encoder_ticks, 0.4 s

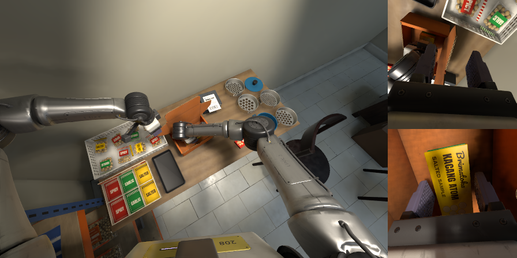R joints 60 7 -103 78 50 -86 -36, 469 -11 44, 16 -30 -94, -88 -48 0, 65. L joints 96 37 -116 115 -96 67 -156, 451 155 246, 0 0 -100, 80 60 0, 50. Torso joints 472. Base. Head -5 69. Camera 216 -4 796, 36 -3 -93, -8 -100 0
2726,2126,877,2935,2613,1073,1638,65,3137,2474,723,3352,961,2810,271,50,472,0,0,2048,1995,2828

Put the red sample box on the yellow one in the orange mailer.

2745,2134,876,2964,2628,1059,1648,68,3138,2474,723,3351,962,2811,270,50,472,0,0,2048,1995,2828
